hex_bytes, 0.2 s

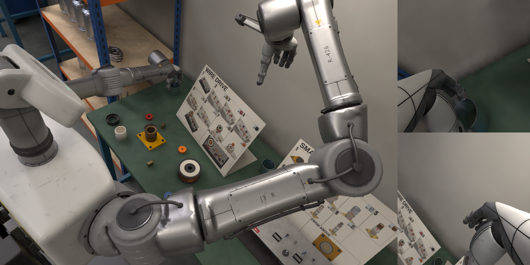R 246 482 668, 0 100 0, 63 0 77, 104, tips 9 -10 133, 25 112 135, 7 113 135, -11 113 131. L -38 997 1185, 0 100 0, -59 0 -81, 51, tips 13 -14 134, 26 -81 135, 6 -81 136, -11 -44 71. Base. Camera 1048, 7 75 65, 100 -9 0

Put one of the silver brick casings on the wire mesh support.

8008008008008008000008008008008008008008008008008008008008088007FC800800800AAC80278A7E97FF8407F58008337F38008007F3800800800
